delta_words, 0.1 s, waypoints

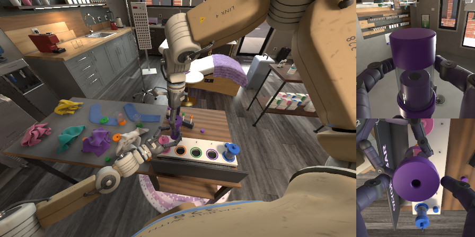R -6 359 346, -1 100 -2, 20 2 98, 65, tips 0 -41 146, 0 41 147. L -10 432 346, 74 0 68, -68 0 74, 42, tips 0 28 145, 0 -31 145. Base. Head -22 46. Camera 1513, 1 71 70, 100 -1 0

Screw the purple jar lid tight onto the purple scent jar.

R right 0 ccw 6 close 9t500505501i500495500 L right 0 tipnear 1 close 14t500471489i500541481 B500500500 E502500
